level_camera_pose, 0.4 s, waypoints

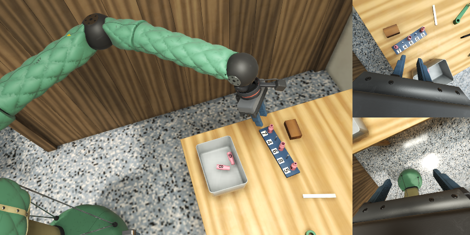R -200 664 8, 0 100 0, 11 0 -99, 110. L 137 762 420, 30 93 -21, -45 -5 -89, 30. Camera 956, -15 85 50, 99 17 0
R450666252500600500511500401110 L534691355530593479455495411030

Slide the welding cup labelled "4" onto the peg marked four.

L555701333537588470438499421030
